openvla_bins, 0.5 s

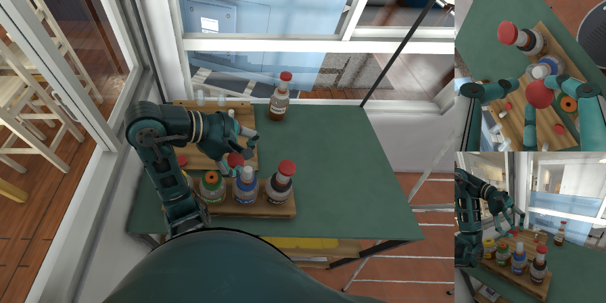R 30 9 532, 46 38 80, -84 48 25, 44, tips 0 -27 151, 28 16 152, -28 16 152. Base. Head -8 55. Camera 714, 0 -57 -82

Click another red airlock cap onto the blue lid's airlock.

130 132 125 128 128 128 51 128 128 128 128 128 128 128 128 128 128 128 128 128 128
